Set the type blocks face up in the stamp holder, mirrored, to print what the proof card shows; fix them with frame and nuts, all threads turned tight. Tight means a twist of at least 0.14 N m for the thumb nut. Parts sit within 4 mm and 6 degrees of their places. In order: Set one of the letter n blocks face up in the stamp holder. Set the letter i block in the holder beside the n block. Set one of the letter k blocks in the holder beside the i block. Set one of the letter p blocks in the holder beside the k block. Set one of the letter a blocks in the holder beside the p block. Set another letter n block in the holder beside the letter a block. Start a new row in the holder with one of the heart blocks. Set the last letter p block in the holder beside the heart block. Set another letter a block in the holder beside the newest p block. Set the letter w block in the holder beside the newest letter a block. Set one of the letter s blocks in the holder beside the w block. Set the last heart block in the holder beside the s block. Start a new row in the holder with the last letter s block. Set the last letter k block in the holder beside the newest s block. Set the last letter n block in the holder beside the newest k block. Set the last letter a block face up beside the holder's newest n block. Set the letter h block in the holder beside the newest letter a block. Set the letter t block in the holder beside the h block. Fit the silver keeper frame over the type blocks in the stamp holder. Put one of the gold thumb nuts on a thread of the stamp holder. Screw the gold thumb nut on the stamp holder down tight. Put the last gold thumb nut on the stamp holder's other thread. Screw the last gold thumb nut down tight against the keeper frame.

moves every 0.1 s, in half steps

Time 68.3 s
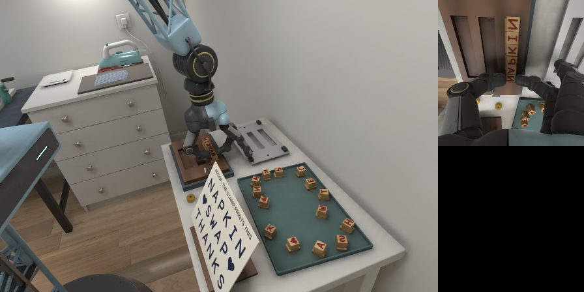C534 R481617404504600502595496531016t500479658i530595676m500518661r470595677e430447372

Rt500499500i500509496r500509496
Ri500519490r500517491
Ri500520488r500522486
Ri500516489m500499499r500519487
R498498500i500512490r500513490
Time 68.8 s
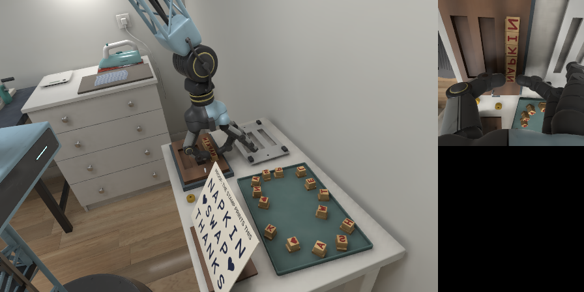C534 R481617404504600502595496531019t500478658i530613666m500520661r470613666e430447372

R498496500i500509493r500508494
R500486498r500503497
R500472498i500503498r500503497
R504460496500502500500i500501499
R507456489500504500500
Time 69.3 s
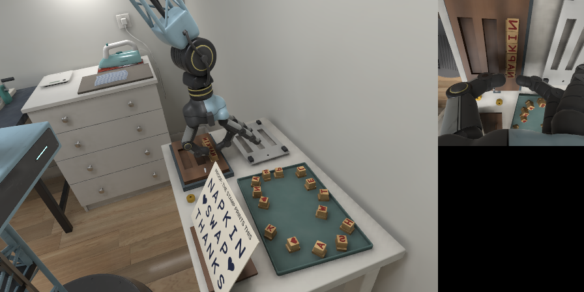C534 R481612404504600502595496530019t500478658i530625657m500519660r470624657e427444370

R521466468500514502500
R537484443500526502500i500503497
R555498417500536500500
R566502402498544500500
R571500394498548500500
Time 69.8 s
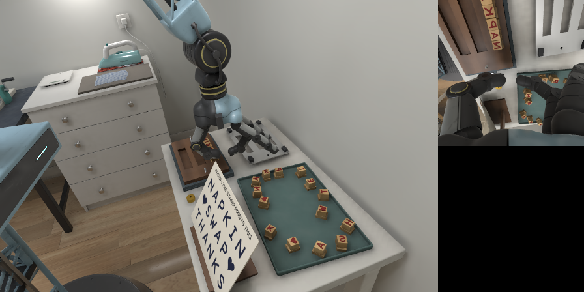C534 R492607388504600501600496506019t500478658i530622659m500519660r470624657e428443364

R573500392498548500500
R571502394500546500500
R566504402500544498500
R552512421498536498500
R534524447498524498500
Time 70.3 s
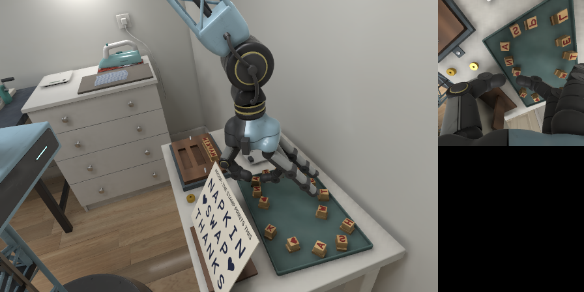C534 R509608363504600499594496467019t500478658i530622659m500519660r470625657e436448356

R518528472498512500500
R507524489
R502514500
R498506502
hold
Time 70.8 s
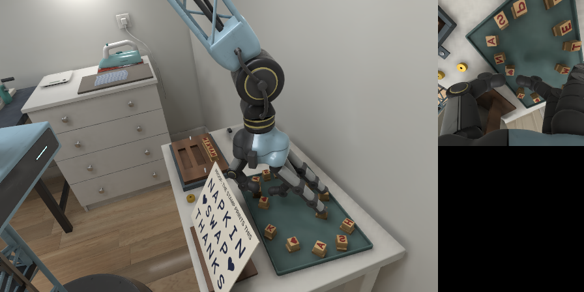C534 R511613359503600498592496462019t500478658i530622659m500519660r470625657e440451356

hold
hold
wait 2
R500516500
R500532500
R500532500
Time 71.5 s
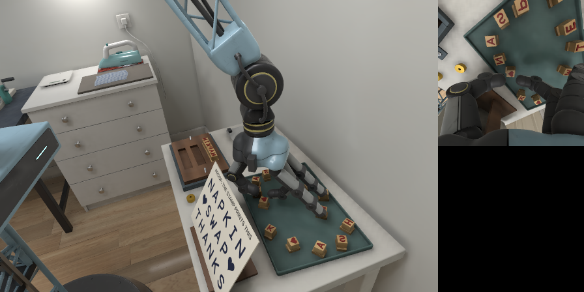C534 R511617359503600498593496462019t500478658i530622659m500519660r470625657e442453357

R502518500
R500508500
R500508500t500502500i500502498m500499500
Rt500505500m500495500
hold
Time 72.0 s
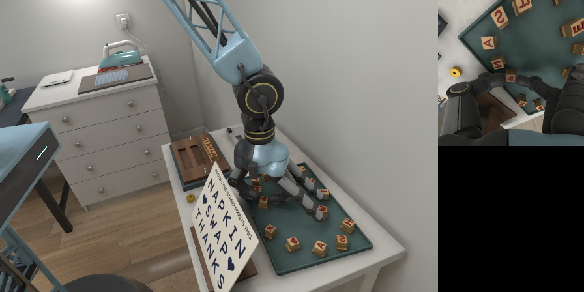C534 R511620359503600498593496462016t500479658i530622660m500518660r470625657e444455357

Rt500504500i500503497m500495500
Rt500501500m500500501
Rt500501499i500502498m500496498r500498502
R500498500t500502498i500499500m500494497r500493506
R500482500t500504497i500497502m500493496r500493506
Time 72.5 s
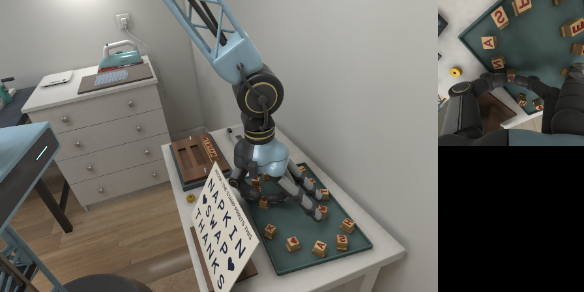C534 R511619359503600498593496462011t500481658i530618663m500515660r470621660e444455357

R500462500i500497502m500492496r500492506
R496440502t500505497i500499501r500492506
R493432509500498498500t500506497i500501500m500491495r500492506
R478448528500490498500i500501500m500490495r500492505
R462472549500482498500t500507497i500498501m500489495r500492505
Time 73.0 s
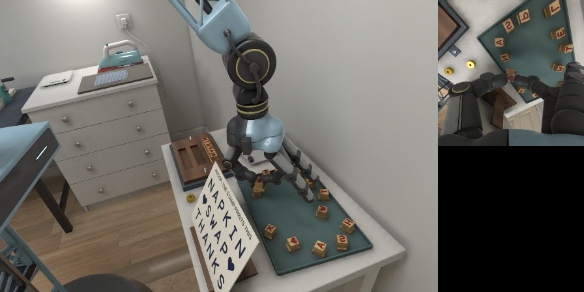C534 R508606363505600498594495466011t500481658i530613666m500515660r470609669e435447357

R444492577498474496500t500507496i500496502m500489494r500493504
R430498594498470494500t500508496m500488494r500492505
R420498605498468494500
R420500605500466494500i500503498r500494503
R420500605500464494500
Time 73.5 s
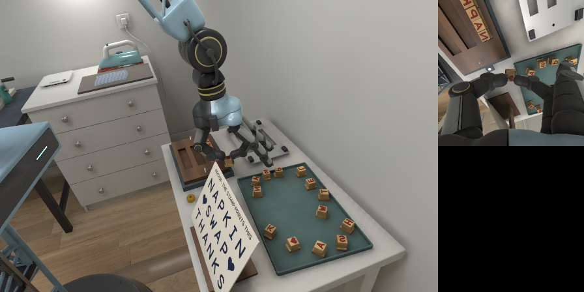C534 R490605388511599499599489493010t500481658i530604673m500515660r470599675e423441366

R418500605500466494500
R420500605501466494500m500489494r500497501
R422500603501466494500
R426502596502468496500
R431504588502472496500t500507496
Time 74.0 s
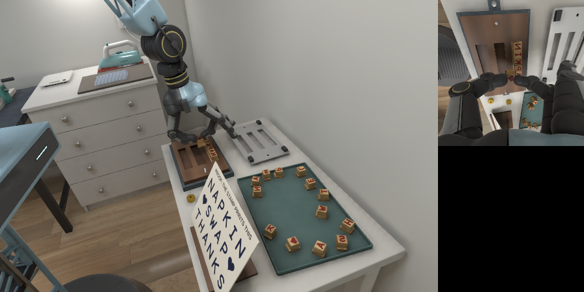C534 R471606414516599503596484523010t500481658i530604673m500515660r470595676e411438378

R451510564502478496500
R469516541502486498500
R488518519
R496514504
R500508500
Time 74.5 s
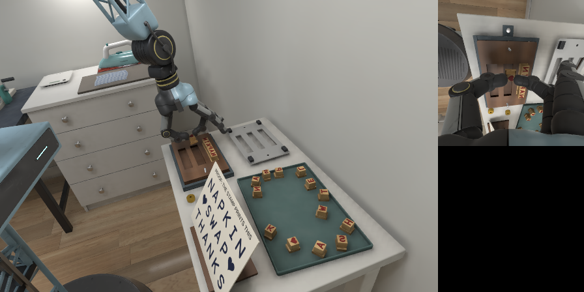C534 R465609421517598505594482531010t500481658i530604673m500515660r470595676e409440384

hold
R500500500
hold
hold
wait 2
R500512500502500504500
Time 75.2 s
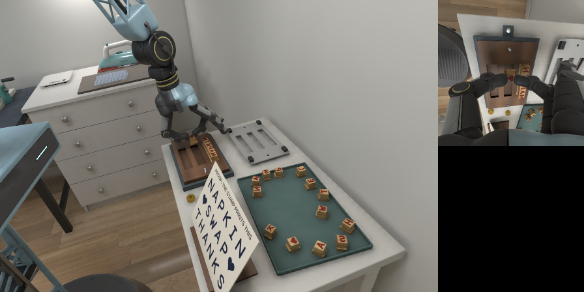C534 R465609422517598505594482531010t500481658i530604673m500515660r470595676e409440384

R500526502502500506500
R502526502500500506500
R500516502
R496506500
R494504498
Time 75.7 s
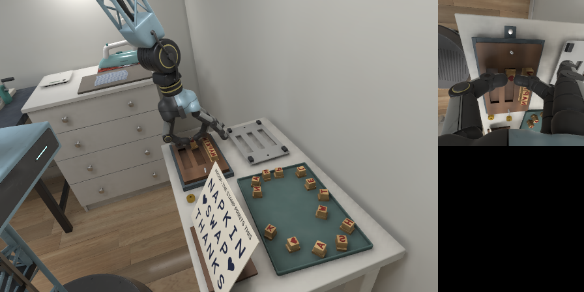C534 R465614422514599506594485531010t500481658i530604673m500515660r470595676e414443385

R498502500499500508500
R502502502495500516500
R504506502495500516500
R502506504497500512500
R500506504499500508500
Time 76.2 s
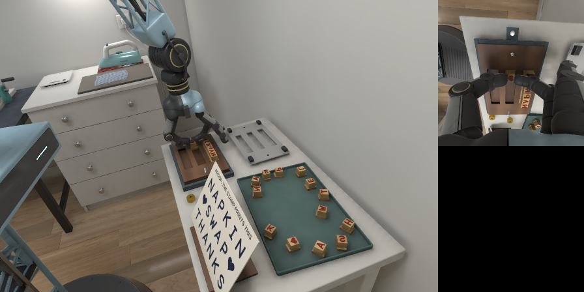C534 R465615422504600503595496531010t500481658i530605673m500515660r470595676e420445382

R502506502
hold
hold
hold
Rt500506497i500503498m500492496
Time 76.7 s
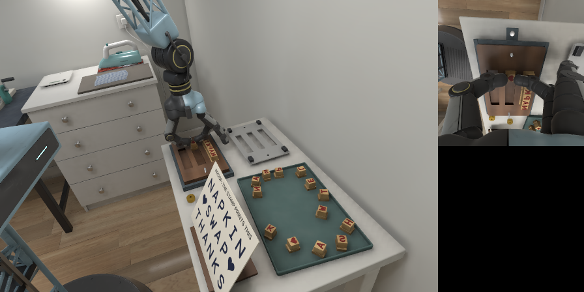C534 R465616423502600503595497531010t500481658i530605673m500515660r470595676e422446382

Rt500502499i500501499m500497499
Rt500499500i500501500m500501500
hold
Rt500498500i500502499m500501500
Rt500498500m500502500
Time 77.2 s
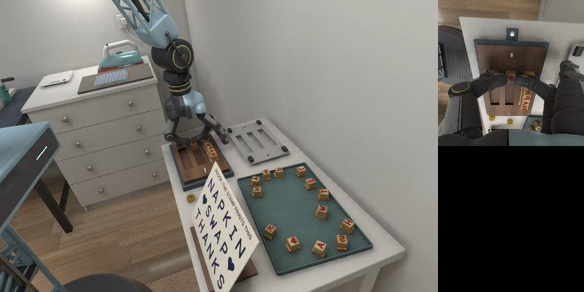C534 R465616423502600503595497531012t500481658i530604672m500516660r470595676e422446382

Rt500496500i500501500m500504500r500502499
Rt500497500i500501499
Rt500498500i500502499r500504498
Rm500502500r500503499
hold
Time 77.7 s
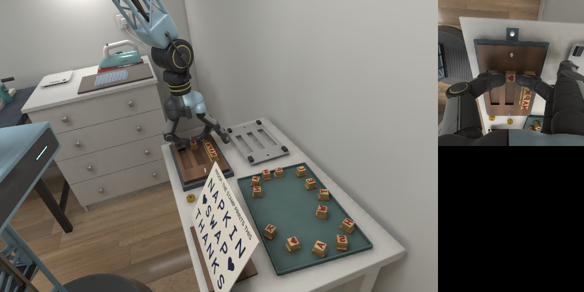C534 R465616423502600503595497531019t500477658i530605673m500519660r470599674e422446382

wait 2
R500498500
R500494500
R500480500i500505497r500504497
R500468498i500508495r500515491
R504460496500494500500t500501500i500513490r500516490
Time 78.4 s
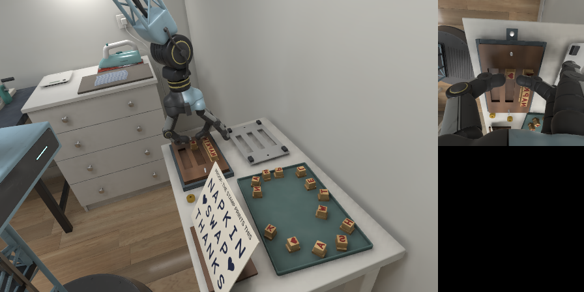C534 R465613423502600503595497531020t500477658i530608671m500520660r470601673e420444381

R511462493500486500500i500508494r500518488
R527476484500466500500r500512491
R540490475500446498500i500512490r500508493
R552500468500432500500i500510491r500503497
R557500465500424500500r500504496
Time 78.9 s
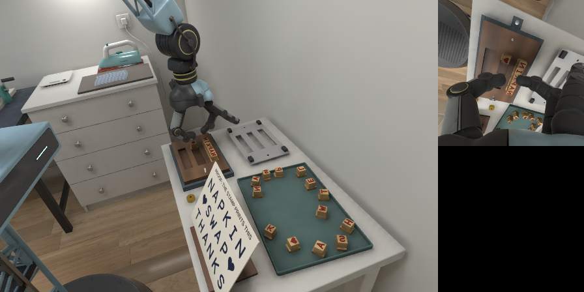C534 R472607418502600503578496562019t500478658i530622660m500520660r470620661e423443371

R561500461502418500500r500505496
R563500459502416500500
R565500459502414500500r500504496
R565498459502412498500r500501499
R565498459502412498500
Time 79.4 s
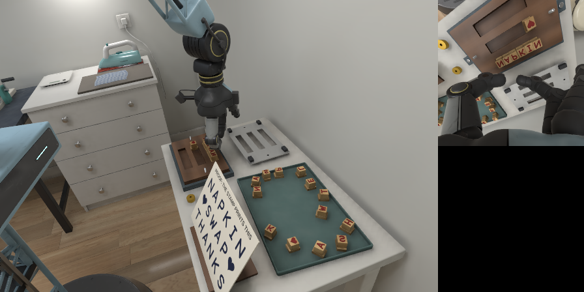C534 R488607408499600504514496599019t500478658i530624657m500520660r470624657e437448353

R565500459502412500500
R567500460502412500500
R567500458502410500500e550546422
R565498459502410500500e548548424
R567500458502412500500e544550430
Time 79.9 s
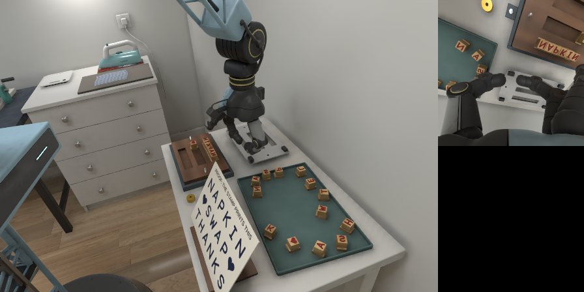C534 R504607398496600504438494578019t500478658i530624657m500520660r470624657e450459334

R565500461500414500500e539550441
R563500461500414500500
R559502463500418500500
R557504463502422500500
R546512472500438500500
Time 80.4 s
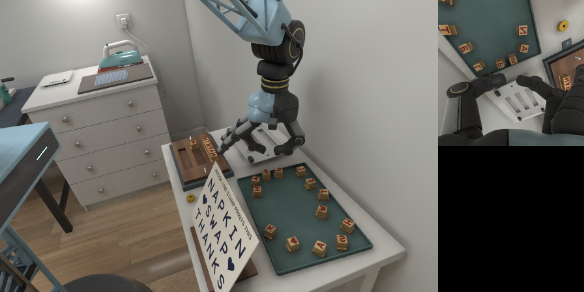C534 R520608388493600500401493515019t500478658i530624657m500520660r470624657e459472320

R532524479500458498500
R515532491500476498500
R504528498
R500516500
hold
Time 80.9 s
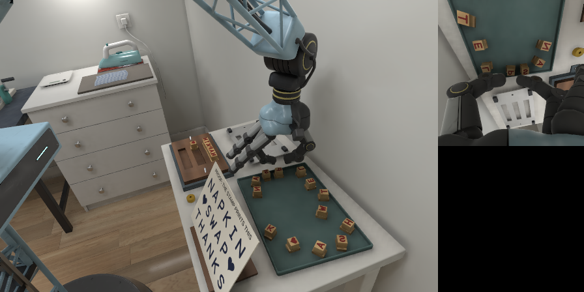C534 R524614386494600499400493493019t500478658i530624657m500520660r470624657e463478317

hold
hold
hold
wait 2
R498510504
R497522506502500502500
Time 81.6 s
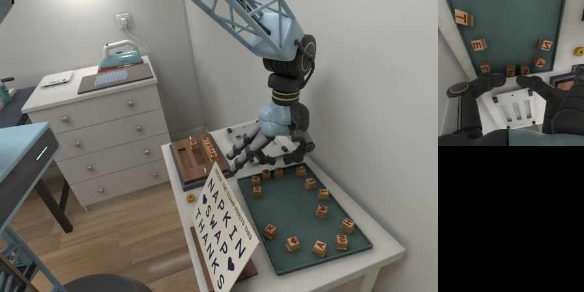C534 R524615386494600499400494494019t500478658i530624657m500520660r470624657e463478318

R497526506
R498522502
R498516500
R498512500
R500510498
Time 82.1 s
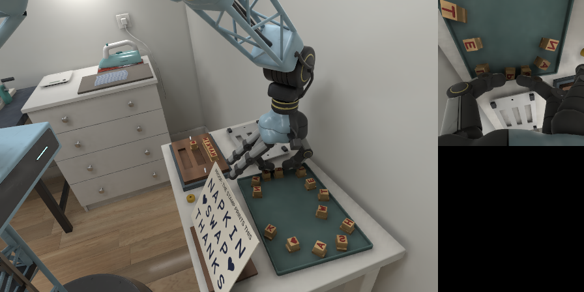C534 R524620387493600500400493494019t500478658i530624657m500520660r470624657e465481318

R500506500t500502500m500498500
R500504500t500505500m500495500
hold
Rt500504500m500495500
Rt500499500m500499500
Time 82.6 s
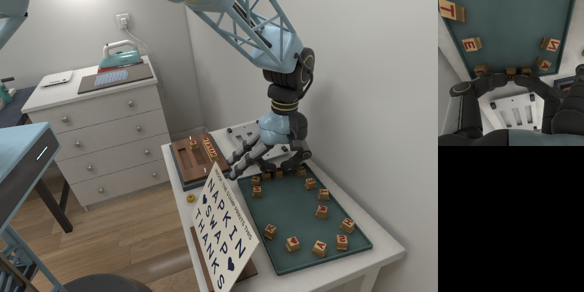C534 R524620387493600500400493494011t500482658i530624657m500516660r470624657e466482318

Rt500502498i500497503m500495497r500497502
Rt500505496i500494505m500491495r500493506
Rt500506496i500493506m500490494r500493506
R500498500t500507496i500492506m500489495r500492506
R500482500i500492506r500492506
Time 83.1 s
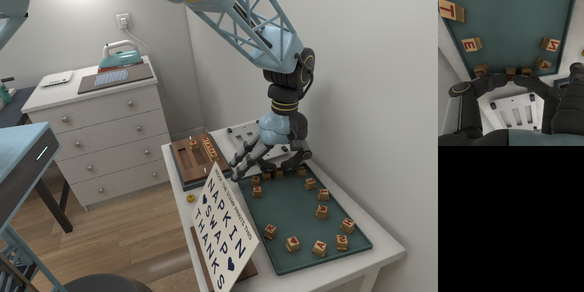C534 R524620387493600500400493494011t500482658i530616664m500515660r470615665e466482318

R498462500i500492506r500492506
R494438500i500492505r500492505
R488428505500498498500i500492505m500489494r500492505
R467442517500496496500i500492505r500493504
R443468533500492496500i500492505r500493504
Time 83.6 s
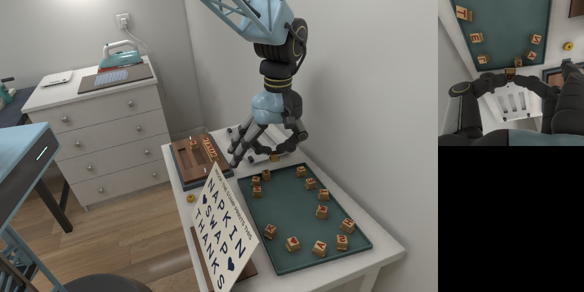C534 R519606389495600500400495492011t500482658i530604672m500515660r470604672e459472318

R414488549500488494500i500492504r500494503e470454521
R394496559499486492500e464448529
R383498562501486490500i500495502r500496502
R381500564501486490500
R381500564503484490500i500497501r500496501
